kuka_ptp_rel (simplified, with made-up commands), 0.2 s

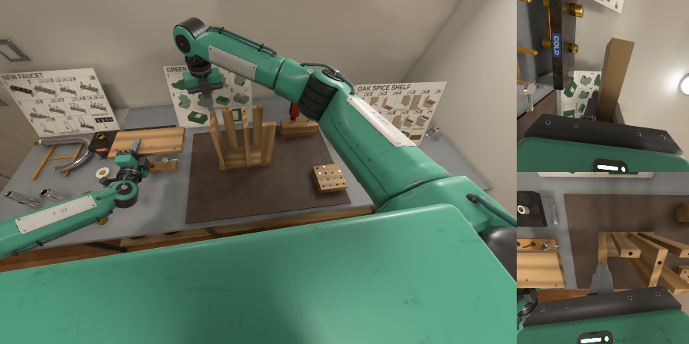R joints 83 -1 -74 59 77 -101 -131, 671 85 300, -4 1 -100, 17 -99 -1, 0. L joints 45 69 -84 115 -50 -55 30, 613 368 211, 100 -1 0, 0 -1 100, 18. Torso joints 792. Base. Head -9 58. Camera 122 -7 708, 52 -8 -85, -15 -99 0

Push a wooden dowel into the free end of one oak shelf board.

R: PTP_REL {A1 -0.41, A2 -0.25, A3 -0.35, A4 -0.54, A5 -0.34, A6 0.26, A7 -0.26}
L: PTP_REL {A1 0.04, A2 -0.05, A3 0.02, A4 -0.11, A5 0.06, A6 0.10, A7 0.01}
L: GRIP(0.0)
